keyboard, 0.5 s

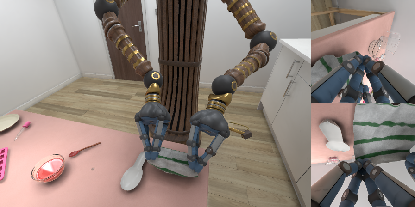R -41 421 318, -5 56 -83, 56 -67 -49, 0, tips 0 -10 182, 10 -1 184, -2 10 183, -11 0 184. L 97 421 272, -45 56 -69, 49 -49 -72, 0, tips 0 10 183, 11 1 184, 0 -7 182, -11 1 181. Camera 1309, -4 56 83, 100 7 0

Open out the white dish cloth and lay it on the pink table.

R> x1
